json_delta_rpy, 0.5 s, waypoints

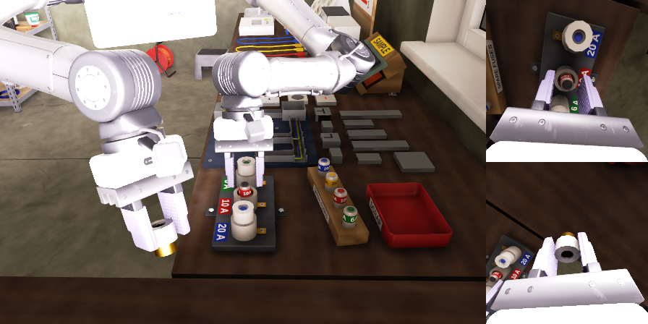R 710 -79 148, 38 9 -92, 44 -89 10, 34. L 544 75 78, 32 -10 -94, -30 -95 0, 37. Base. Camera 1066 -76 454, -81 23 -53, 30 95 -4

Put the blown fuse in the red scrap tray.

{"right": {"position": {"x": 0.3, "y": 0.1, "z": 0.0}, "rotation": {"roll": -0.1, "pitch": 0.2, "yaw": 0.0}, "grip": 0.00}, "left": {"position": {"x": 0.3, "y": -0.2, "z": -11.9}, "rotation": {"roll": -0.1, "pitch": -0.5, "yaw": 0.7}}, "base": {"forward": -0.1, "left": -0.4, "turn_left": 0.0}}
